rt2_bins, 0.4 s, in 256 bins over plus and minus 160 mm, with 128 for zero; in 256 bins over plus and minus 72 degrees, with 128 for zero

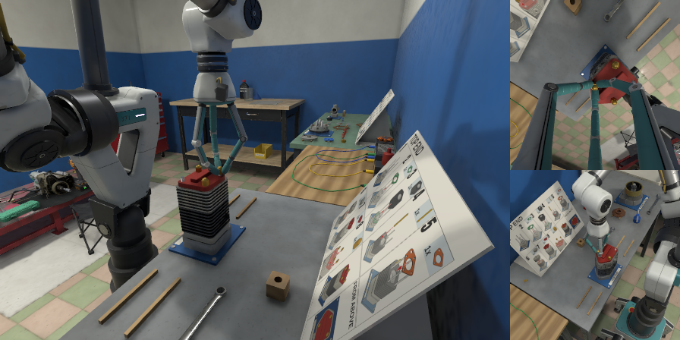R 326 13 186, 0 -1 -100, -98 -18 0, 6, tips 0 -10 198, 9 4 198, -8 5 198. Camera 611 -451 392, -37 86 -36, 92 39 -2

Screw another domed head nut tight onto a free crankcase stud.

0 128 128 128 128 127 49 255 128 128 128 128 128 128 128 128 128
